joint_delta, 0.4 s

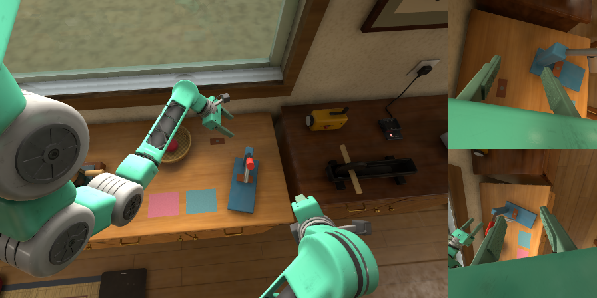R joints -35 -4 33 93 47 -115 -113, 434 106 1141, 30 39 -87, 20 -92 -34, 60. L joints 57 -35 53 70 65 -91 132, 348 502 951, 61 -16 -77, -22 -97 3, 74. Torso joints 566. Base. Camera 214 60 1687, 10 43 -90, 97 -23 0

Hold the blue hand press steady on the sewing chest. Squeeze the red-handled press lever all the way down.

R340514507453330531864500 L476456487531490531457500 B500500500
